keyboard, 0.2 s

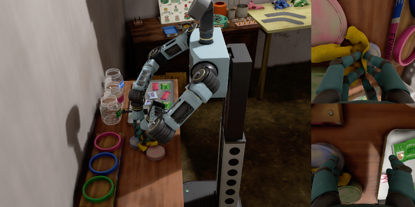R -160 1236 1494, -1 100 7, 2 -7 100, 112, tips 19 -66 131, 19 66 131, -19 66 131, -19 -67 131. L -143 1233 1386, -41 91 1, -91 -41 2, 0, tips 17 5 131, 19 -10 131, -19 0 127, -19 14 128. Base. Camera 1272, -3 59 81, 100 6 0

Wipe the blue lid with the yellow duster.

L> a27 f1
